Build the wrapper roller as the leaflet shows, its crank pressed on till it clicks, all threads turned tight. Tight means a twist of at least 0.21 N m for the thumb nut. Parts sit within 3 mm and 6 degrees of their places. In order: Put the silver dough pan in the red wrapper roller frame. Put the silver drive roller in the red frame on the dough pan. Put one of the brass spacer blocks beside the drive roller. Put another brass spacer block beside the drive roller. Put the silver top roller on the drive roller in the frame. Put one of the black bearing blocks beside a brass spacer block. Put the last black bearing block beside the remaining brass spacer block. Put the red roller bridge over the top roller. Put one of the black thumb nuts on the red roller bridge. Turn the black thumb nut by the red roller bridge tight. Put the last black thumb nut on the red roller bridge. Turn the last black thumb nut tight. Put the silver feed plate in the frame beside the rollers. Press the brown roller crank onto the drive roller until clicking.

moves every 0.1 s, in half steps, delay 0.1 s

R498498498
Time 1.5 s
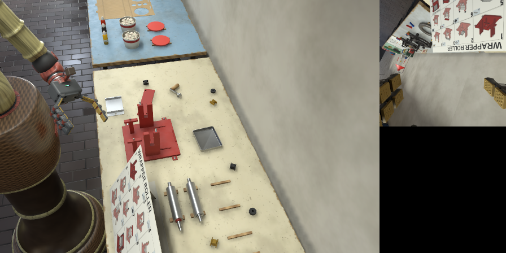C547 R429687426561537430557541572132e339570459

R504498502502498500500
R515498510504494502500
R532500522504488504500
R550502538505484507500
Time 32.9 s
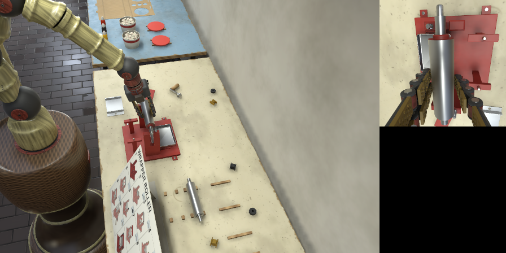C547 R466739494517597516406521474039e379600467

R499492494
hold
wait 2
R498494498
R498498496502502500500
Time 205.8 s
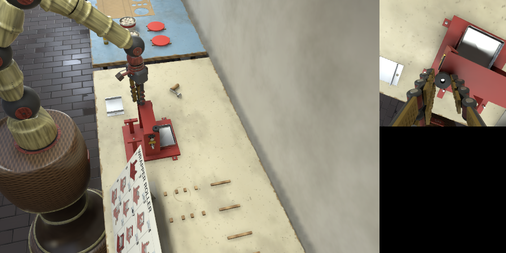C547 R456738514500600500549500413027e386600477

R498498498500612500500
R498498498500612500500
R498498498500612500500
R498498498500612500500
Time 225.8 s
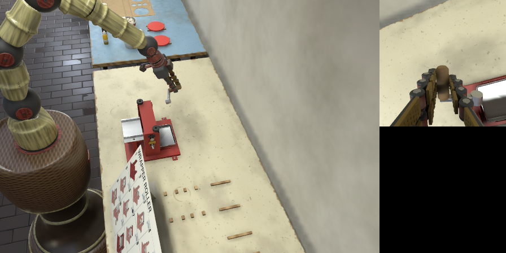C547 R495732527539590519494523403021e394603480

R499454385509548507500
R499456383509548509500
R499462383511548513500
R497470381512548521500
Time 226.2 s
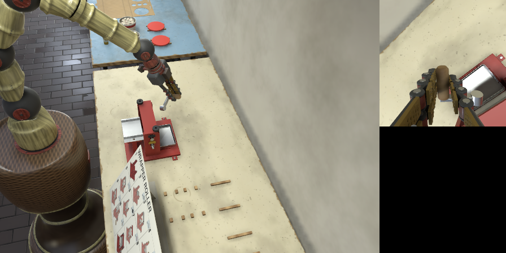C547 R495724502538591513458530414021e386599470

R499480379513550528500
R499486377514550534500
R497492377512550538500e545516471
R497492379508552537500
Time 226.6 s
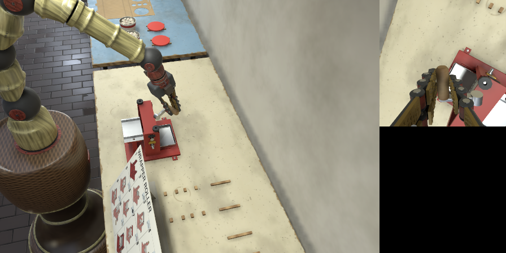C547 R495721476521597512424524440021e391599464

R495502385506550537500
R497510397502544532500
R497538419501534526500
R498562445500522518500
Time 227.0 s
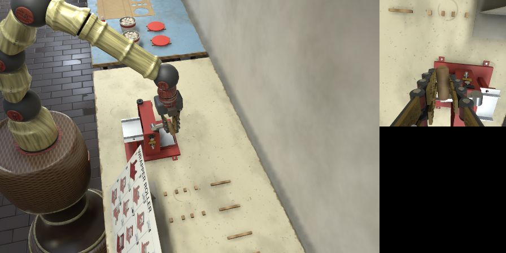C547 R494724454501599512405505470021e403604456

R497590472499512510500
R497604490498504504500
R496610504498500502500
R497602510
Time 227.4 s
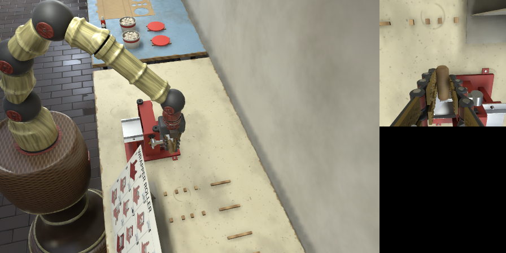C547 R494746450496599512403499475021e415612453

R494586513
R494562515
R494534515
R494514513
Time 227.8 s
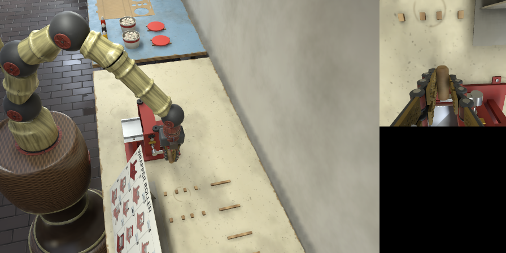C547 R494761453496599512403499475021e422618454

R495502508
hold
hold
hold
hold
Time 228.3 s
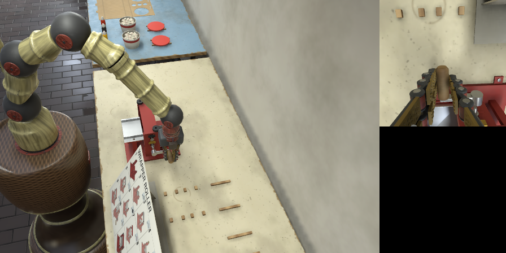C547 R493762454496599512403500475021e422618454

R498496504
hold
R498496504
hold
hold
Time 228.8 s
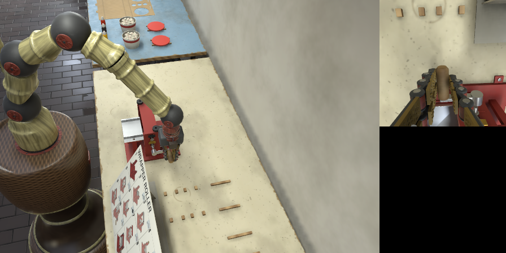C547 R493762454496599512403500475021e422618454

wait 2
R496498504502500498500
R495498508
R495496510
R495494510
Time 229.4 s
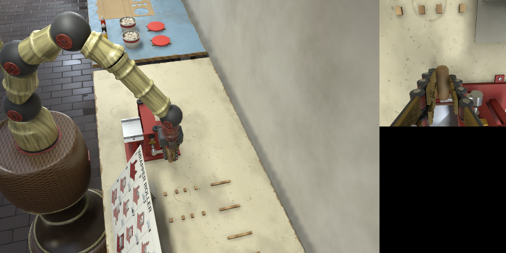C547 R493762455497599513403501475021e422618455

R495496510
R495496510
R495496510
R495496510
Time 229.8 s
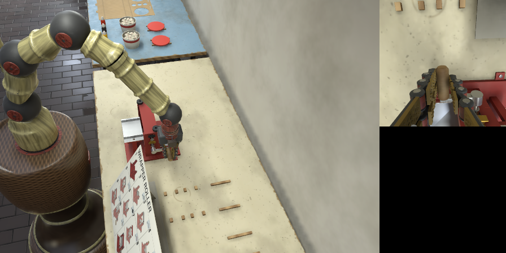C547 R492762457497599512403500475021e421618456

R495498510
R495496510
R497496510
R497496510
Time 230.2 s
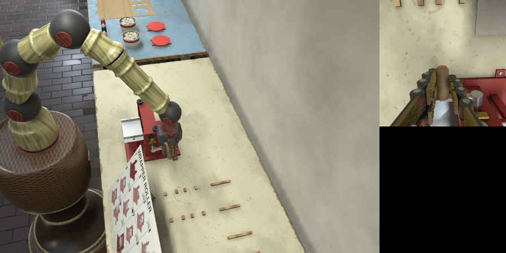C547 R492762459497599512403500475021e421618456

R495496510
R495496510
R495496511
R494496513
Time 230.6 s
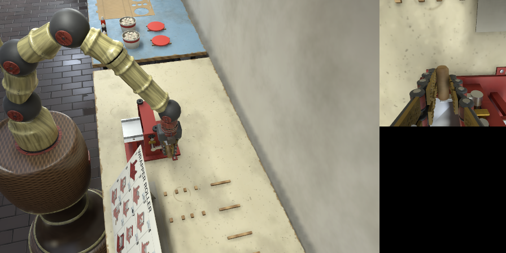C547 R492762461497599512403501475021e421617457

R492498515
R496496504500500500500
hold
hold
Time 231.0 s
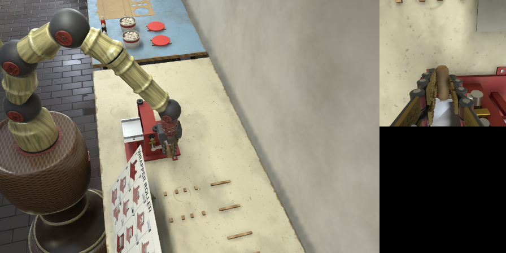C547 R492762461498599512403501475021e420617457

hold
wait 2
R496498502502500502500
R496498500
hold
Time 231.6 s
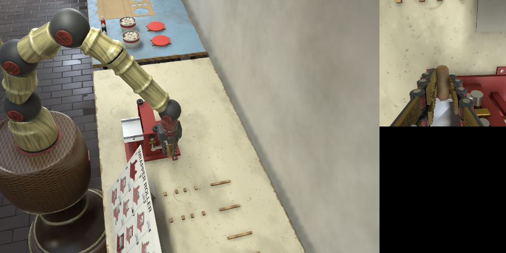C547 R492762461497599512403500475021e421617457

R496496500
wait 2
R496496498
R496496496
hold
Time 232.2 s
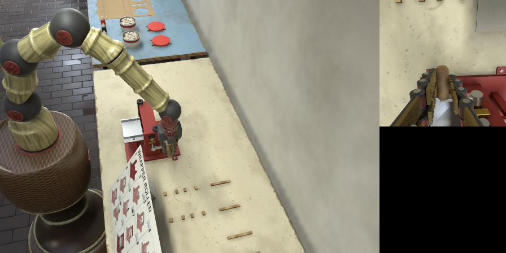C547 R492762461497599512403500475021e421617457

hold
hold
R498498498502500500509
R496498498
R496504498504500502500
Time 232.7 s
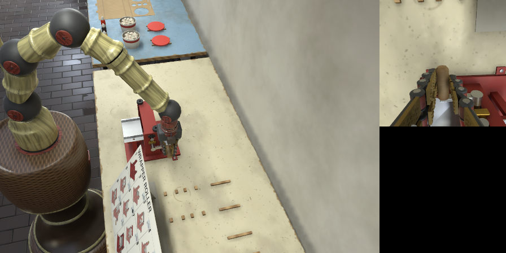C547 R492762460497599512403500475021e421617457

R494512497506500505500
R492522495507500507500
R489528495507500507500
R485534494509500509500
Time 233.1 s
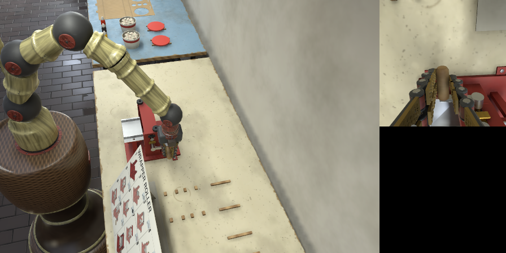C547 R491766460494598517403498475022e425621455

R477534493511500509500
R469532493511500509500
R463528490511500511500
R457522489511500511500
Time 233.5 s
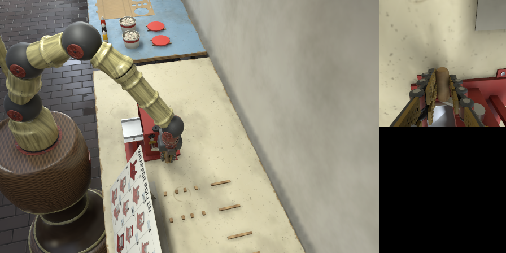C547 R488774459488596524403494476022e430627451

R455514489511500511500
R459506489509500509500
R465502490509500509500
R473500493507500507500
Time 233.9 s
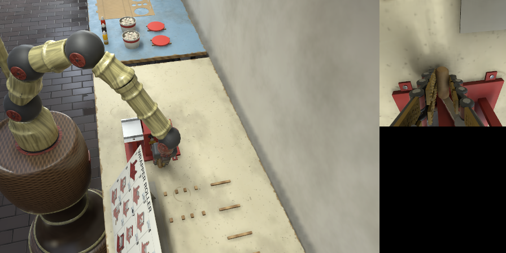C547 R480778456481593531404489476022e431629446

R480498496506500505500
R486496498
hold
hold
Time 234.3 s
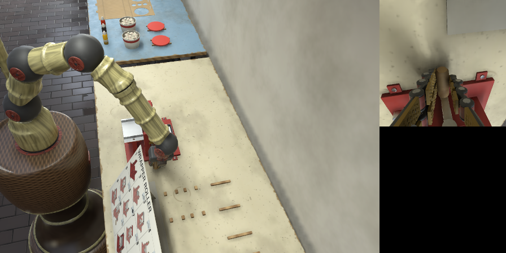C547 R477778456479591534404486476022e431630445

hold
R496496500500498500514
hold
R498496500500500500500
hold
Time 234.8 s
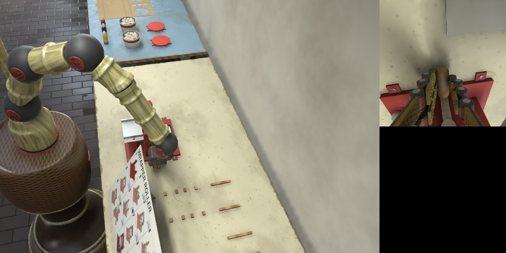C547 R476778455478591534404486476022e431630445

hold
hold
hold
hold
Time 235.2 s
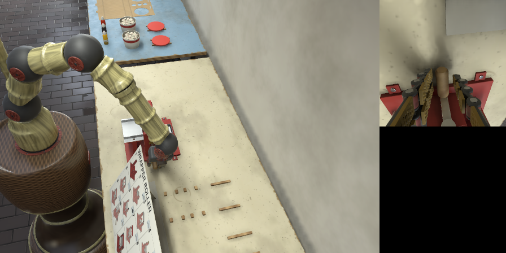C547 R477778455478591534404486476036e431630445

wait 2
R498490500
R500482498
R506468497
R510456497
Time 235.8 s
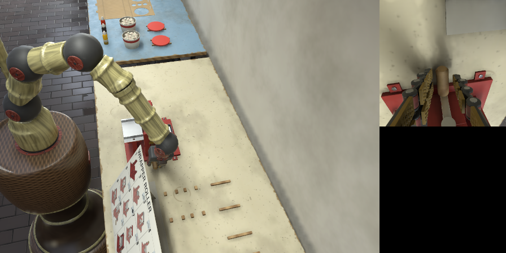C547 R477776455478591534404486476036e430628445

R525442495
R539430494500500498540
R553424496495500491540
R561422497490502485540
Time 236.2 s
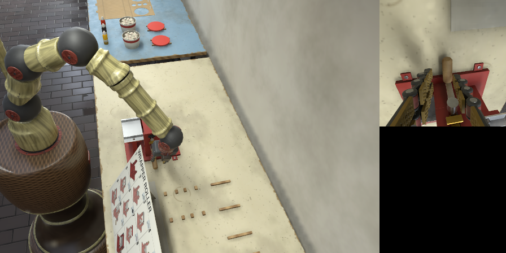C547 R484763453480592534404488476036e426622446

R565426497483504472540
R567430495476504459540
R563434495471504451535
R561436493470506446500
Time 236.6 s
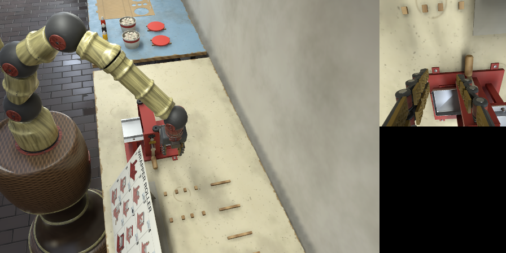C547 R499748452503598520403508479058e414612453

R555444492471506451500
R547452495477504457500
R533468496483502470500
R520480498488502481500
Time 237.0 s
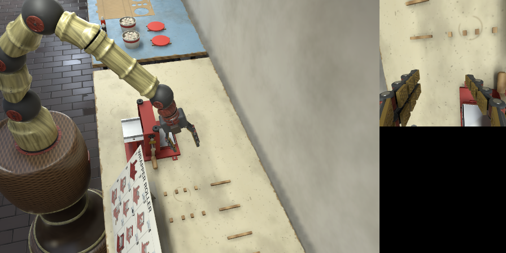C547 R510737451537593501409536478080e403606458

R508488499495502489500
R500494500
hold
hold
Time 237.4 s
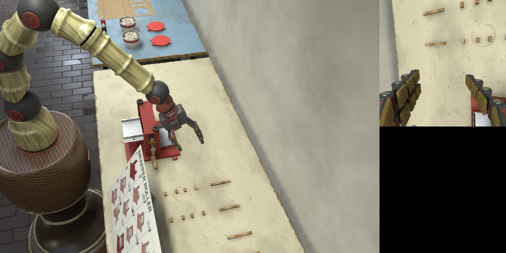C547 R513735451543590497412541478080e402606458

hold
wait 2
R496496498
hold
hold
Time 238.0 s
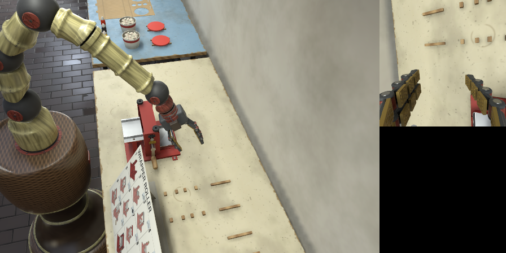C547 R512735450543590497412541478080e402606458

hold
hold
hold
hold
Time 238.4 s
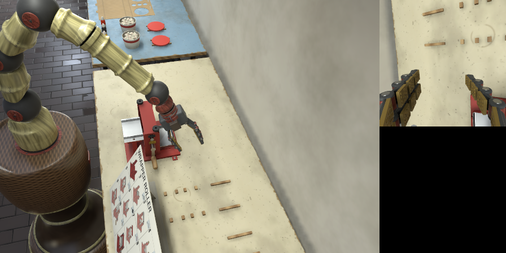C547 R512735450543590497412541478080e402606458

hold
hold
hold
hold
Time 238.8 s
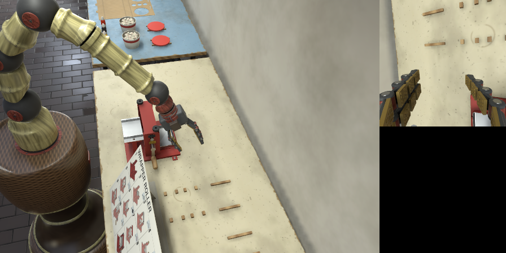C547 R512735450543590497412541478080e402606458

done
